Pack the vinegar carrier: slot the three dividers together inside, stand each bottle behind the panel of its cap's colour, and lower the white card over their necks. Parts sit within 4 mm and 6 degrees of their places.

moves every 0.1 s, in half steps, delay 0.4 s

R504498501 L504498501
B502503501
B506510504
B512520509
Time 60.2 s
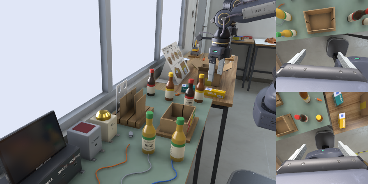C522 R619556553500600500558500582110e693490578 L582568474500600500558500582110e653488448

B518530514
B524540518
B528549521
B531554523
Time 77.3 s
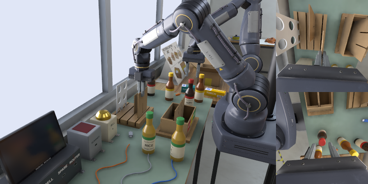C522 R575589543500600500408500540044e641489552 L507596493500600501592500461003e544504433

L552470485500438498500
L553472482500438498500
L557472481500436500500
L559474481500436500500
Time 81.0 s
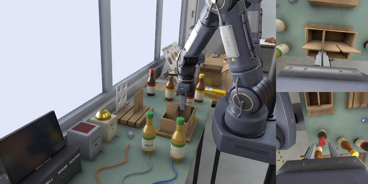C522 R575589543500600500408500540044e641489552 L553609480500600500540500591003e565491430

L502500500500498500519
hold
L501500498500500500500
hold
hold
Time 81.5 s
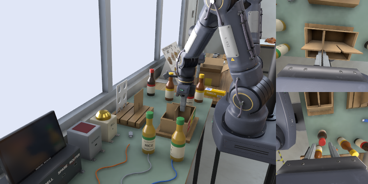C522 R575590543500600500408500540044e640489552 L553610480500600500541500591003e564491431

hold
L500488500
L500468500
L493454504500502500500
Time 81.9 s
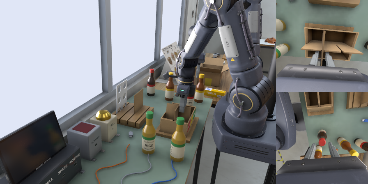C522 R575590543500600500408500540044e640489552 L553610480500600500540500592022e564491431

L483448513500504500500
L463458526500518500500
L444472539500542500500
L435486545500560500500e450522523
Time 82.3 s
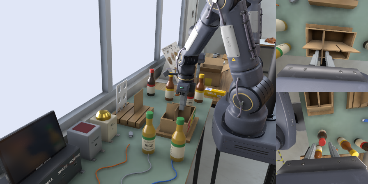C522 R575589543500600500408500540044e641489552 L553606480500600500540500592022e566490429

L435492543500564500500
L436492541500566500500
L438492541500566500500
L439490543500566502500
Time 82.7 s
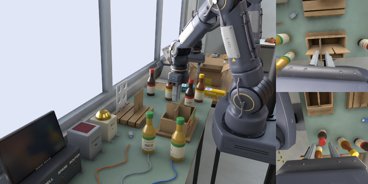C522 R575589543500600500408500540044e640489552 L544599486500600500558500582022e565490428

L437490545500568502500
L439492543500566502500
L438492541500566500500
L438492541502566500500
